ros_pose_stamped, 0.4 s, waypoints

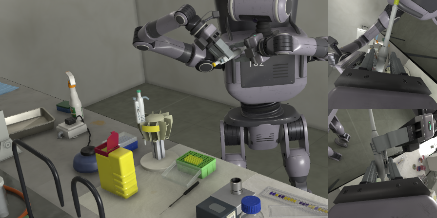R 388 -187 380, 21 65 -73, 71 42 57, 34. L 356 -146 381, -69 -67 -28, 12 27 -95, 44. Camera 2086 -325 912, -92 -6 -39, -2 99 -10
right_pose: {position: {x: 0.3877, y: -0.1874, z: 0.3802}, orientation: {x: -0.401, y: -0.841, z: -0.361, w: 0.049}}
right_gripper: {position: 0.0343}
left_pose: {position: {x: 0.3564, y: -0.1460, z: 0.3814}, orientation: {x: -0.271, y: -0.752, z: 0.538, w: 0.267}}
left_gripper: {position: 0.0440}

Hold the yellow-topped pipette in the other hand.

right_pose: {position: {x: 0.3876, y: -0.1872, z: 0.3806}, orientation: {x: -0.401, y: -0.841, z: -0.361, w: 0.049}}
right_gripper: {position: 0.0009}
left_pose: {position: {x: 0.3528, y: -0.1493, z: 0.3796}, orientation: {x: -0.271, y: -0.752, z: 0.539, w: 0.266}}
left_gripper: {position: 0.0040}
